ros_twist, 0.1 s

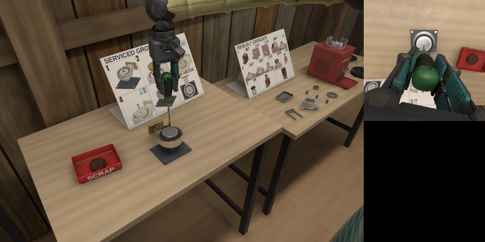R 778 120 281, -3 0 -100, -1 100 1, 31. Camera 78 317 704, 74 -26 -62, -34 -94 -2

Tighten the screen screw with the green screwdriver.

twist: {linear: {x: 0.004, y: 0.000, z: -0.040}, angular: {x: 0.00, y: 0.01, z: -0.63}}
gripper: {position: 0.022}
